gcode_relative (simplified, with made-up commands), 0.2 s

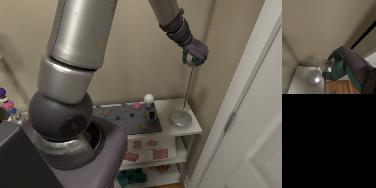R 557 -243 417, 36 4 -93, 9 -100 0, 32, tips 15 13 125, 15 74 125, 6 45 63, -10 43 56, -22 41 51. Base. Camera -117 -219 765, 74 23 -64, 30 -95 0

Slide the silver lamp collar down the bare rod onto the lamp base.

G91 G1 X-0.1 Y-2.1 Z-0.5 A0.0 B0.0 C0.0 S17.0
